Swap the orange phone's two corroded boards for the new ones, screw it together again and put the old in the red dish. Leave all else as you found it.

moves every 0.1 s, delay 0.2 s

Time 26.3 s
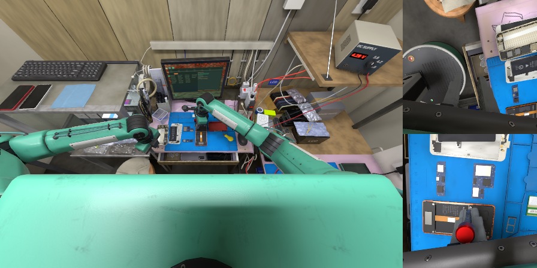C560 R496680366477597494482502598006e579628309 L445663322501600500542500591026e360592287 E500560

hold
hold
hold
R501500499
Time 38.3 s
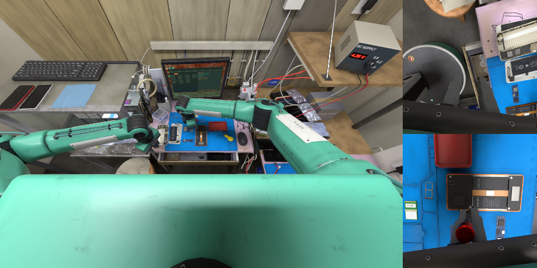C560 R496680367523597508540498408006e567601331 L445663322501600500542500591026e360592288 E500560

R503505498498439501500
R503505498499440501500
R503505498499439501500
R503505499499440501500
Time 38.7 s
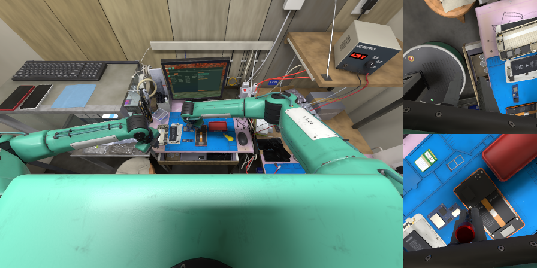C560 R496680366508597522596498473006e576593333 L445663322501600500542500591026e360592287 E500560

R503505499499441501500
R503505499499451500500
R503505498499465500500
R502505498499480500500
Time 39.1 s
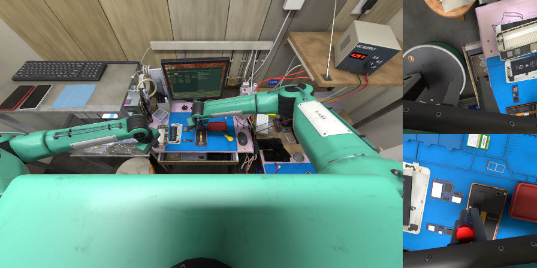C560 R496681366489598519586500551006e584587335 L445663322501600500542500591026e359592287 E500560

hold
R502505498
hold
hold
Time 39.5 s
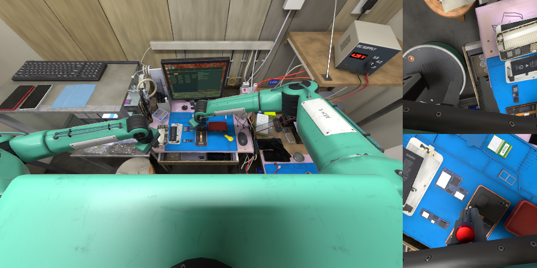C560 R496681366485598516576501565006e585586335 L445663322501600500542500591026e360592287 E500560

R501502498
R500499499500502499500
R500498499500512499500
R500498499500525499500
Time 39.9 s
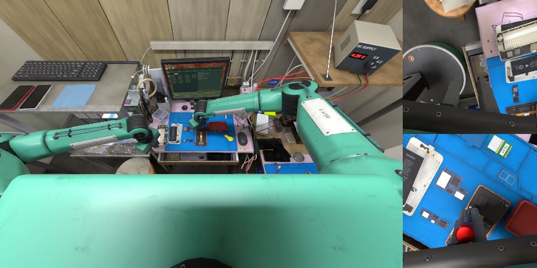C560 R496680366486598517577500564006e585585334 L445663322501600500542500591026e360592287 E500560

R500498498500540499500
R500498499501551499500
R500499499501557499500
R500500499501559499500e478521495
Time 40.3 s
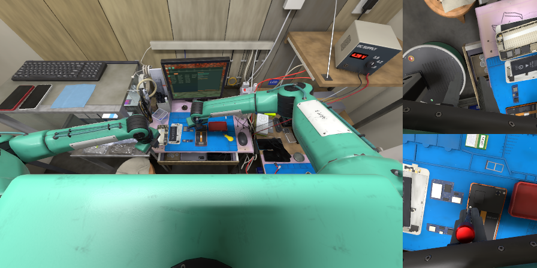C560 R496680366498598521599499516006e580589334 L445663322501600500542500591026e360592287 E500560

R500500500501559499500
R500499500501558499500
R500498500501558499500
R500499499501557499500
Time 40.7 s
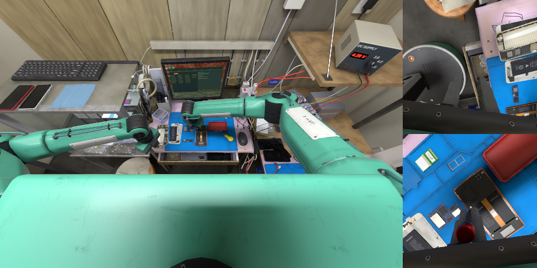C560 R496680366517597516576497435006e571596332 L445663322501600500542500591026e360592287 E500560

R501499500501557499500
R501500500501558499500
R502499501501558499500
R501499499501557499500
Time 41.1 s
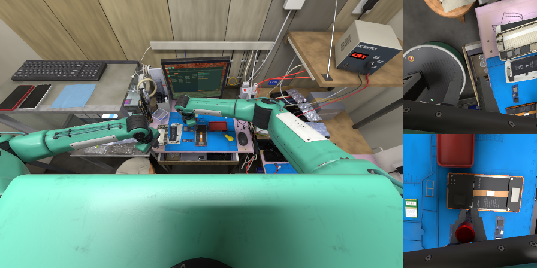C560 R496680367526597498500498400006e563602330 L445663322501600500542500591026e360592287 E500560

R502499500501558499500e496513492
R502500499501559499500
R502500499501558499500
R502499500501558499500
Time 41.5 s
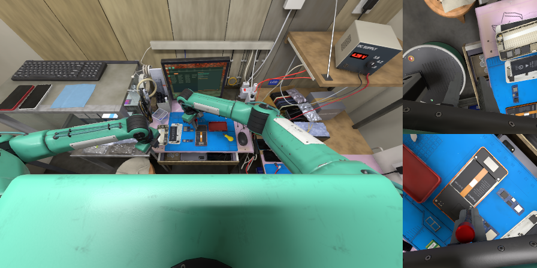C560 R496680367517596480425500434006e562607326 L445663322501600500542500591026e360592287 E500560

R502499499501558499500
R502499499500558499500
R502499498500558499500e518520485
R501499499501557499500
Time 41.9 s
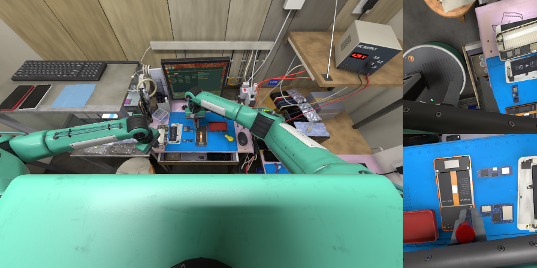C560 R496680367498597474401502513006e569613323 L445663322501600500542500591026e360592287 E500560

R501500498501551499500
R502501499500544499500
R501501499500531500500
R501502499500521500500
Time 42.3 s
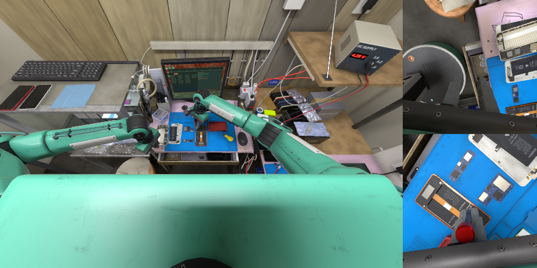C560 R496680367483597483436503577006e577621316 L445663322501600500542500591026e360592287 E500560

R501502498500510500500
hold
hold
R501500499
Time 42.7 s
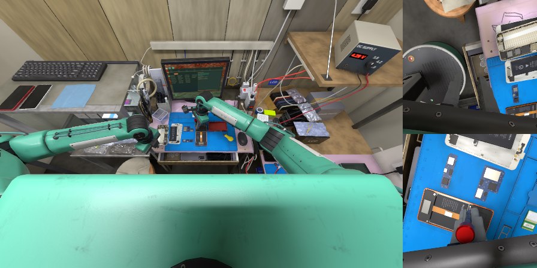C560 R496680367480597487453502588006e579623314 L445663322501600500542500591026e360592287 E500560

R500498499
R500500499
R501501498
hold
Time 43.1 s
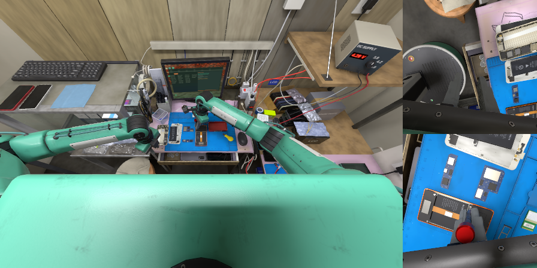C560 R496680366480597487452502588006e578623314 L445663322501600500542500591026e360592287 E500560

hold
hold
R502503499500489500500
R502505498500475500500
